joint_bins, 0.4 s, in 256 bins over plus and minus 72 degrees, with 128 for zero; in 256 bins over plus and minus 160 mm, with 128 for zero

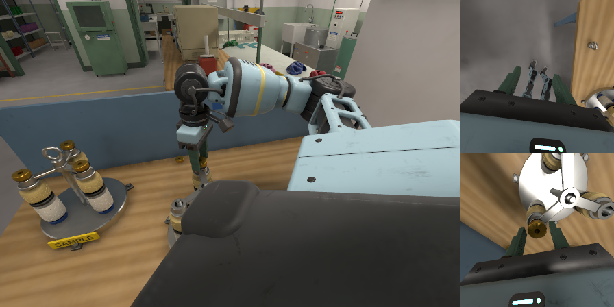R joints 89 85 -58 120 -87 99 -155, 373 -435 223, 0 0 -100, -16 99 0, 46. L joints 125 56 -81 120 -73 104 -96, 398 253 316, 0 1 -100, 31 -95 -1, 64. Torso joints 451. Base. Head -66 38. Camera 123 -79 578, 32 -72 -61, -91 -41 0

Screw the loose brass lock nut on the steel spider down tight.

128 128 129 128 128 128 144 15 128 128 128 128 128 128 128 148 128 128 128 128 128 128
